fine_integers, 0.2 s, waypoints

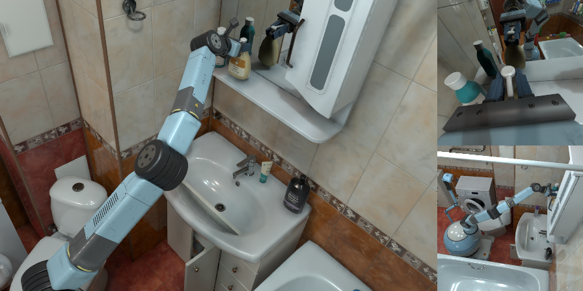R 1095 187 1087, 94 9 -33, 10 -100 0, 27. Camera 106 -637 1780, 54 48 -69, 72 -68 9
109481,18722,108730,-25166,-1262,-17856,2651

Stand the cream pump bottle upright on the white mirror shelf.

109737,18739,108731,-25137,-1267,-17899,97
